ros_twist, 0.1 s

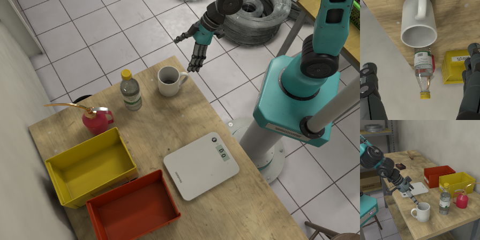R 442 153 187, 38 41 -83, -73 69 1, 106, tips 0 -64 122, 19 63 123, 0 63 123, -19 63 123. Camera 279 720 984, 11 -38 -92, -94 -35 3

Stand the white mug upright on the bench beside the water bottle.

twist: {linear: {x: -0.044, y: -0.051, z: 0.131}, angular: {x: 0.00, y: 0.00, z: 0.00}}
gripper: {position: 0.106}
thumb: {thumb_x: 0.000, thumb_y: 0.000, thumb_z: 0.000}
index: {index_x: 0.000, index_y: 0.000, index_z: 0.000}
middle: {middle_x: 0.000, middle_y: 0.000, middle_z: 0.000}
ring: {ring_x: 0.000, ring_y: 0.000, ring_z: 0.000}
